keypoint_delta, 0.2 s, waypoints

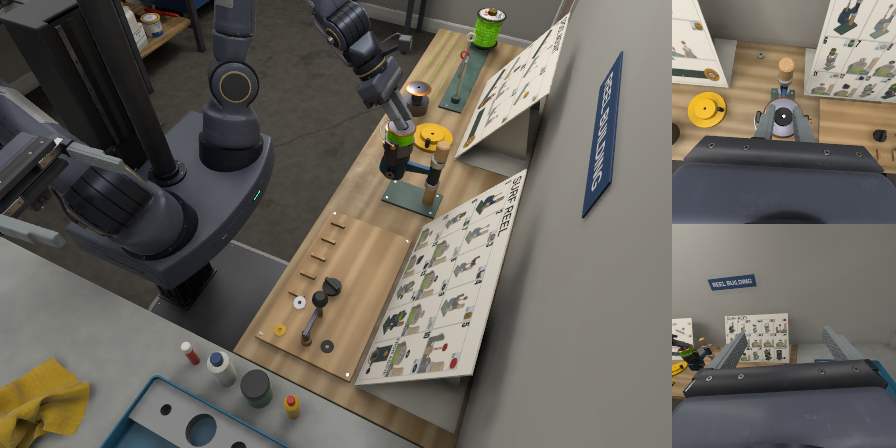R -298 388 336, 95 7 -29, -29 2 -96, 110. L 157 580 741, 57 78 -26, -42 0 -91, 25. Base. Camera 802, 1 79 61, 100 -2 0

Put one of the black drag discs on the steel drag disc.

R500500500 L500500499497500491505500509 B500500500
